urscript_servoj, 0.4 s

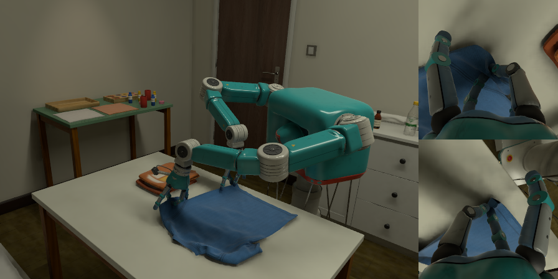R joints 98 29 -97 112 89 -65 -19, 341 -36 32, 0 0 -100, -50 86 0, 0, tips 0 -6 124, 75 0 122, 0 5 127, -75 0 122. L joints 78 22 -65 57 -111 74 -10, 624 73 42, 25 -11 -96, 48 -85 23, 1, tips 0 9 121, 75 0 122, 0 -6 119, -75 0 122. Torso joints 376. Base. Camera 844 1116 655, -30 -89 -33, -95 31 3
servoj([1.7107, 0.5072, -1.6995, 1.9571, 1.5455, -1.1392, -0.3233]) # right
rq_move(255) # right
set_thumb([0.000, -0.006, 0.124]) # right
set_index([0.075, 0.000, 0.122]) # right
set_middle([0.000, 0.005, 0.127]) # right
set_ring([-0.075, 0.000, 0.122]) # right
servoj([1.3678, 0.3859, -1.1323, 0.9979, -1.9296, 1.2892, -0.1709]) # left
rq_move(253) # left
set_thumb([0.000, 0.009, 0.121]) # left
set_index([0.075, 0.000, 0.122]) # left
set_middle([0.000, -0.006, 0.119]) # left
set_ring([-0.075, 0.000, 0.122]) # left
set_torso([0.376])
set_base([0.000, 0.000, 0.0000])

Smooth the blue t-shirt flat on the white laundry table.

servoj([1.7087, 0.5164, -1.7011, 1.9568, 1.5463, -1.1390, -0.3330]) # right
set_thumb([0.000, 0.017, 0.108]) # right
set_index([0.076, 0.000, 0.122]) # right
set_middle([0.000, -0.033, 0.099]) # right
servoj([1.3718, 0.3746, -1.1309, 0.9793, -1.9329, 1.2736, -0.1833]) # left
rq_move(255) # left
set_thumb([0.000, -0.004, 0.113]) # left
set_middle([0.000, 0.011, 0.108]) # left
set_ring([-0.076, 0.000, 0.122]) # left
set_base([0.000, 0.000, 0.0004])
